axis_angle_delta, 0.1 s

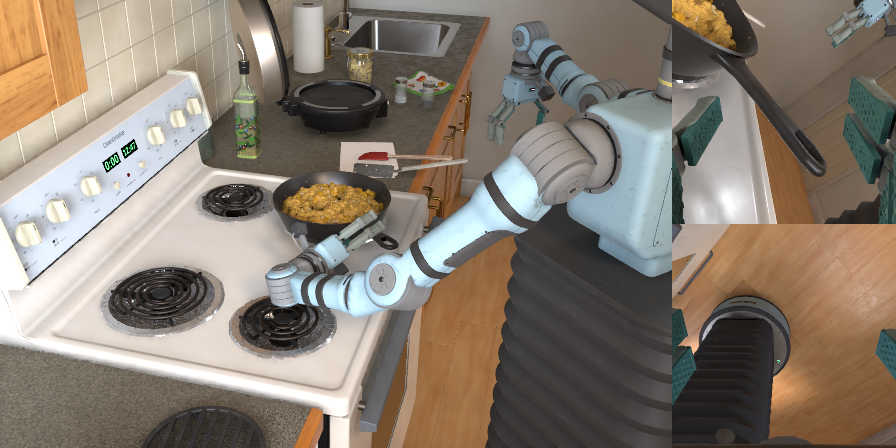R 553 -212 1077, 0 0 -100, 0 -100 0, 120. L 456 262 1000, 41 -91 -1, -58 -27 77, 85. Camera -637 928 1736, 76 -43 -49, -49 -87 0

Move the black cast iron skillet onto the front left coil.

right position: 0.0 0.0 0.0; rotation: 0.68 0.73 -0.02 0.1
left position: 0.9 -2.9 -1.2; rotation: 0.28 0.12 -0.95 3.8
